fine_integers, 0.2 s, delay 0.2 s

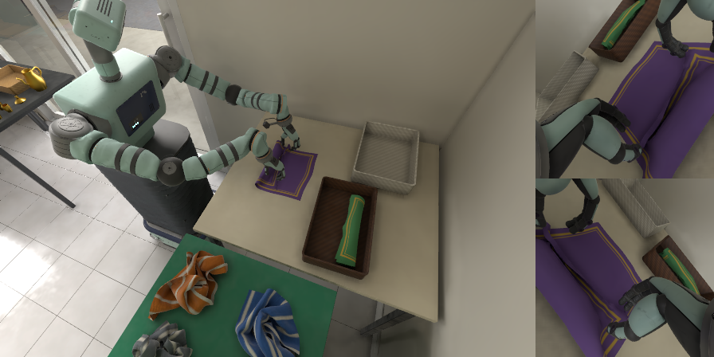R 614 56 47, -24 -3 -97, 96 14 -25, 31, tips 13 17 105, 17 61 105, 3 61 105. L 617 226 49, -25 3 -97, -96 13 25, 31, tips 13 -18 104, 18 -61 105, 3 -61 105. Base. Camera 880 -511 838, -28 54 -79, 92 38 -7
61376,5595,4700,-19405,-22382,2761,3114,1295,1749,10487,1748,6124,10548,348,6122,10545,61727,22599,4936,19439,-22281,-2831,3095,1300,-1756,10415,1755,-6105,10489,330,-6119,10505,0,0,0

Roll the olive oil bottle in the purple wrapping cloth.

61197,4441,7271,-19775,-23023,1782,3119,1300,1751,10489,1745,6132,10546,380,6064,10539,61610,22423,6930,20100,-22842,-1664,3113,1293,-1770,10416,1790,-6098,10474,326,-6123,10509,3,-1,0
